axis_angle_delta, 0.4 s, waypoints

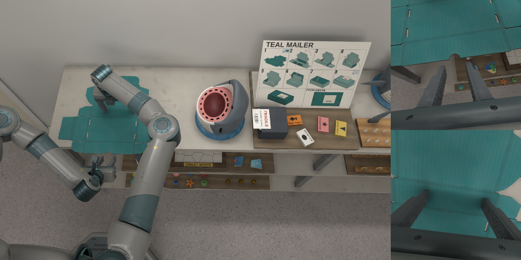R 726 -104 15, 1 0 -100, 0 -100 0, 110. L 504 -81 -12, 67 0 -74, 0 -100 0, 40. Base. Camera 70 -450 1230, 42 0 -91, 2 -100 0

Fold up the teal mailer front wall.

right position: -0.2 0.0 -0.8; rotation: -0.24 0.96 0.16 0.5; gripper: 11.0
left position: 1.4 0.0 1.6
base: 0.0 0.0 0.0
